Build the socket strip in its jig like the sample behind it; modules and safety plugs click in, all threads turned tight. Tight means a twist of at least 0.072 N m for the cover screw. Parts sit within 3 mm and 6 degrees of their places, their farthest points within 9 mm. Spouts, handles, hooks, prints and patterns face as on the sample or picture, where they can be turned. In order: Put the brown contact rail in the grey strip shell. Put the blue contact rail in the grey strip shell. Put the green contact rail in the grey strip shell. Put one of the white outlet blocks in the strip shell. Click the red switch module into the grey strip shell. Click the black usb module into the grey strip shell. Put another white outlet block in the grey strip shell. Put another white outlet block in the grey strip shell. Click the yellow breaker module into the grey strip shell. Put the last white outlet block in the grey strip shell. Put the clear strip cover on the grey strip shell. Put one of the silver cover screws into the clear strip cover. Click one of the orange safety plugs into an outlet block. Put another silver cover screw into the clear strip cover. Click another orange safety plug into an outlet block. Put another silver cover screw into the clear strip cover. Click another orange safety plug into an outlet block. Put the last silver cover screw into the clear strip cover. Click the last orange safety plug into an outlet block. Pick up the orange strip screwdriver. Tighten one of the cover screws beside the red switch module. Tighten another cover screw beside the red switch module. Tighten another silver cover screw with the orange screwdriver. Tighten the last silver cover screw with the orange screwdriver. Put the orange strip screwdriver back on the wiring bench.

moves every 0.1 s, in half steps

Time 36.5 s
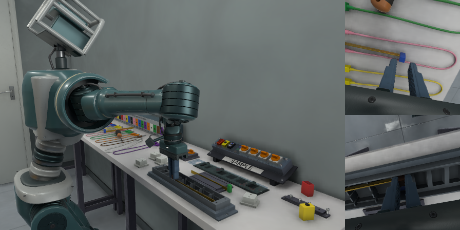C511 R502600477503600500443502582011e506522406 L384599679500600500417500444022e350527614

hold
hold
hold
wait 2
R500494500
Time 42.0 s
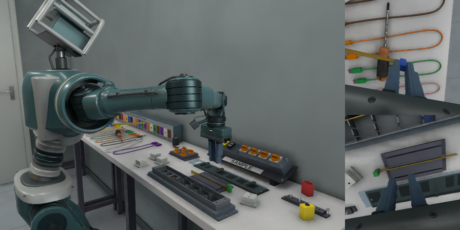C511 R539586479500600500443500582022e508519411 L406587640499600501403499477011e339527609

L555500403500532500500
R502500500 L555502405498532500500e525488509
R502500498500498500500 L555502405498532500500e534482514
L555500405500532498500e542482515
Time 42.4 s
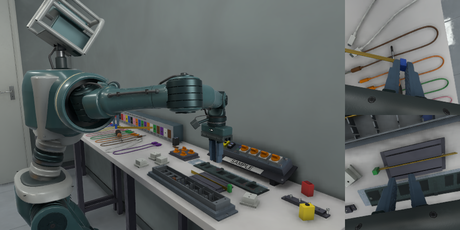C511 R539586479500600500442500582022e509518412 L419587620499600501400499501011e344525612

L555502405500532500500
R498500500 L553500405498530500500
L553500405498530500500
L553500407500532498500
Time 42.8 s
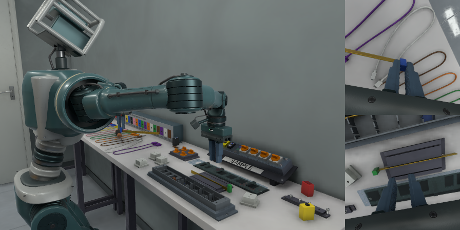C511 R539586479500600500442500581022e509518412 L431587600500600500403499523011e357522616

L555500407500532500500e586478512
L555500407500532500500e593478507
L555500405500532500500e601480500
L553500405498532500500e604482492
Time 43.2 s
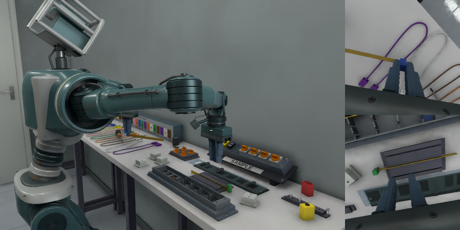C511 R539586479500600500442500581022e509518412 L443587581500600501411499546011e377517617

L555500405498530500500
L555500407500530498500
L553500407500532498500
L555500407500532500500
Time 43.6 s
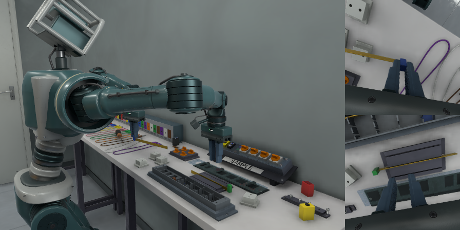C511 R539586479500600500442500581022e509519412 L455587561500600501424500565011e400515613

L555500405500530500500e605494449
L555500405498530500500e596494444
L553498407498528498500
L552500411500522498500
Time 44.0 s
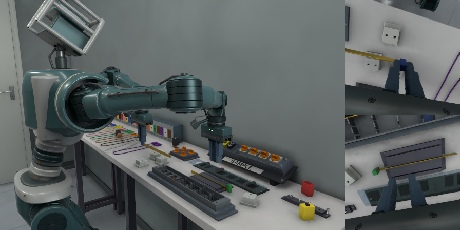C511 R539586479500600500442500581022e509518412 L467587541500600500439500579011e421514601

L547500420500514500500
L535500437500508500500
L523500459
L512498480
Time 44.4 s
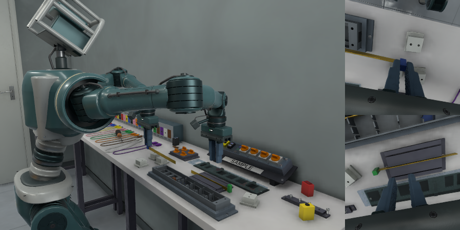C511 R539586479500600500442500581022e509518412 L474587530500600501443499582011e433515590

L503498494
L500500500
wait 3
B500499500
B500496500
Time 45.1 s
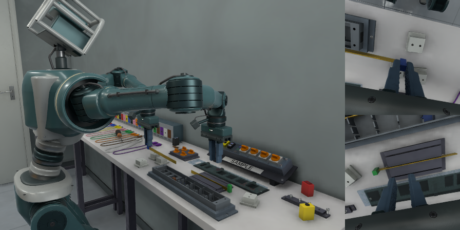C511 R539586479500600500442500581022e509518412 L474587529500600501443500582011e433516590

B500491500
B500485501
B500480501
B500476501
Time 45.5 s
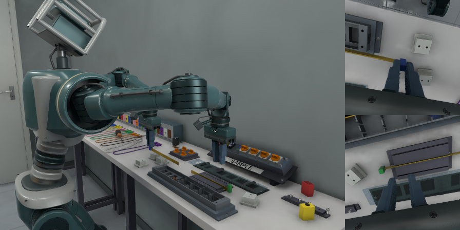C511 R542586475500600500442500581022e512518407 L477587525500600500443500582011e436516585

B500472501
B500469501
B500466501
B500464501
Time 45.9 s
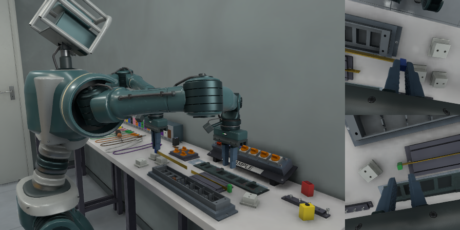C511 R550586465500600500442500581022e520518397 L484587515500600501443500582011e443516575

B501463501
B501462501
B500462501
B500463502
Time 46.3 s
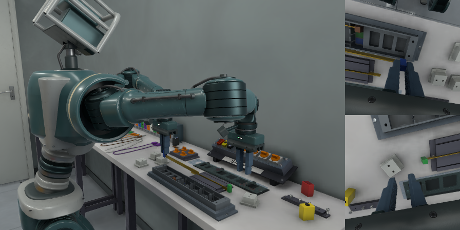C511 R559586452500600500441500581022e529518384 L494587502500600501442500582011e452516562

R500500500 B500464502
B500466501
B500469501
B500472501
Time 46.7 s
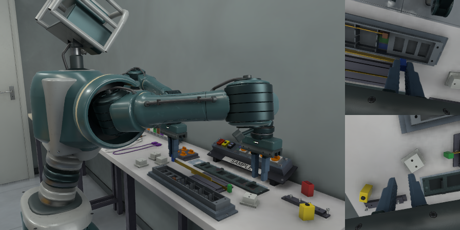C511 R568586441500600500441500581022e538518373 L502587490500600501442499582011e460516550

B500476501
B500480500
B500484500
B500489500
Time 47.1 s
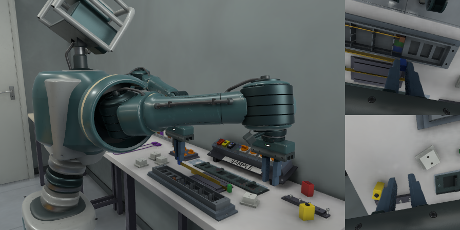C511 R573586434500600500441500581022e543518366 L507587483500600501442500581011e465516543

hold
hold
hold
hold
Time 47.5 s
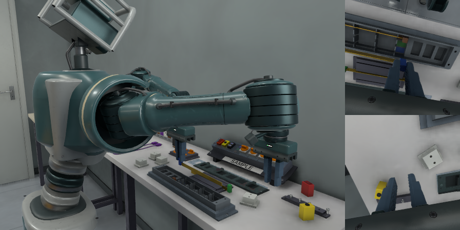C511 R573586433500600500441500581022e544518365 L507587482500600501442500581011e466516542

hold
L502514500
L504530500498498498500
L504542500
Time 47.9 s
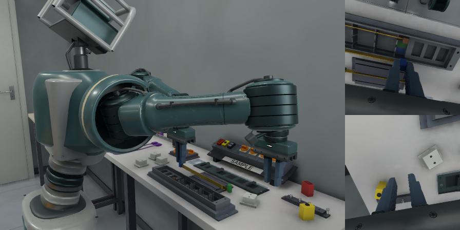C511 R574586433500600500441500581022e544518365 L508590482500600500442500581011e466517542

L504546500
L502544500
L500536500
L500526500
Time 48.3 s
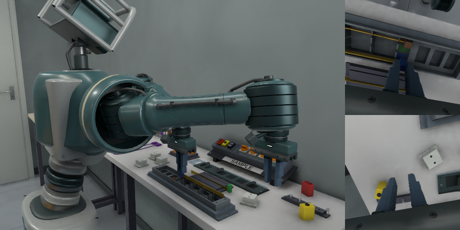C511 R574586433500600500441500581022e544518365 L508599482501600499441501581011e467522542

L500520502
L500512502
hold
hold
L498496502
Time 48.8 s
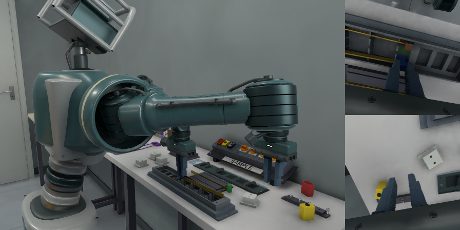C511 R573586433500600500441500581022e544518365 L508601482502600498441502581011e467524542

L498486502
L498476502
L498472502
hold
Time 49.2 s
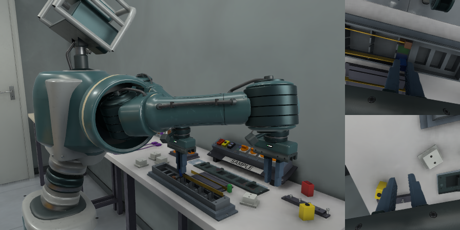C511 R574586433500600500441500581022e544518365 L508597482501600500441501581011e467522542

L500494500
hold
hold
L500512500502500504500
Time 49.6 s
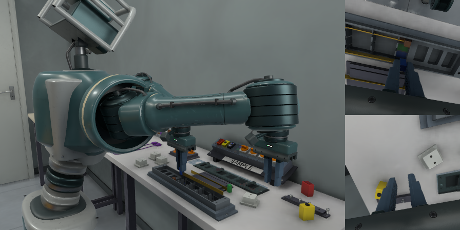C511 R574586433500600500441500581022e544518365 L508596482501600500441500581011e467521542

L500524500507500505500
L500526500
L502518498
L500512500500498502500
